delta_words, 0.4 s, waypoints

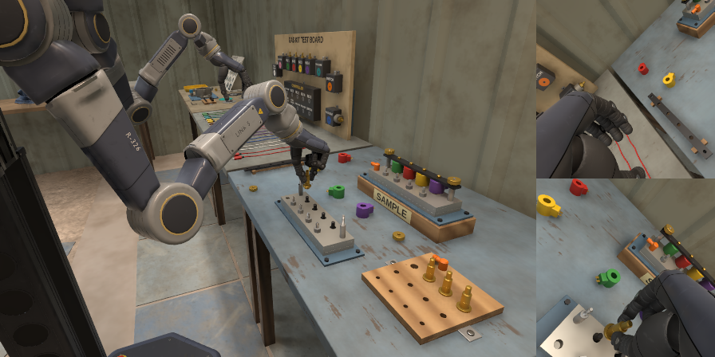R 80 325 724, 0 100 0, 87 0 48, 0, tips 15 36 124, 16 58 125, 6 45 63, -10 43 56, -22 41 51. L -115 174 1055, 0 100 0, -99 0 -15, 39, tips 15 -20 124, 21 -75 125, 4 -74 125, -12 -75 122, -27 -77 109. Base. Camera 425, -2 41 91, 100 5 0

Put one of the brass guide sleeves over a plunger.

R down 16 close 1t502514495i503486495m500500500r500500500l500500500 L right 0t500500500i500500500m500500500l500500500 B500500500
